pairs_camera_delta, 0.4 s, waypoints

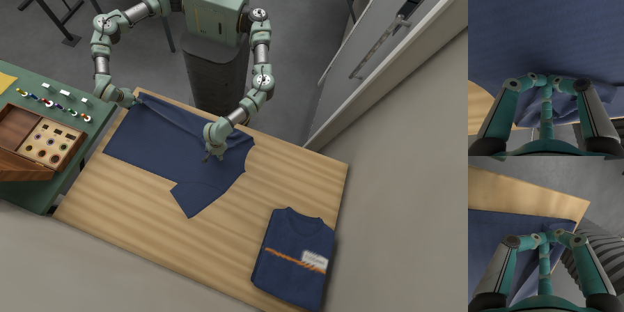R -515 -287 1126, 11 -7 99, 57 -81 -12, 0, tips 0 -6 142, 7 2 143, -8 1 142. L -82 -13 1047, -4 32 95, -100 -7 -2, 0, tips 0 9 143, 7 -3 143, -7 -3 142. Base. Camera 1822, 4 -33 -94

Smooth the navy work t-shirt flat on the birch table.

R: position x=-1 y=+3 z=+1 rotation rx=-0.1 ry=+0.0 rz=+0.0 grip=+1 thumb thumb_x=+0 thumb_y=+3 thumb_z=-2 index index_x=-11 index_y=-4 index_z=-7 middle middle_x=+12 middle_y=-3 middle_z=-7 | L: position x=+4 y=+4 z=+4 rotation rx=-0.1 ry=+0.0 rz=+0.0 grip=-1 thumb thumb_x=+0 thumb_y=-5 thumb_z=-3 index index_x=-10 index_y=+4 index_z=-6 middle middle_x=+9 middle_y=+4 middle_z=-6 | base forward=+0 left=-1 turn_left=+0.1
